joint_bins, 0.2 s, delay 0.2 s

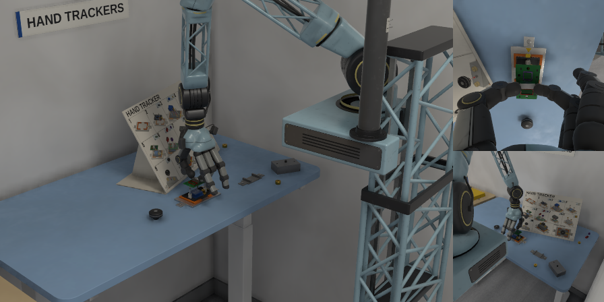R joints -38 50 -23 123 59 21 147, 549 154 919, -2 -1 -100, -100 4 2, 22, tips 0 -26 159, 30 95 176, 0 19 161, -30 102 174. Torso joints 693. Base. Camera -758 1565 1791, 60 -71 -38, -77 -64 0

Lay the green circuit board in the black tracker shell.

130 129 129 127 128 129 127 12 128 128 128 128 128 128 128 128 128 128 128 128 128 128 128 128
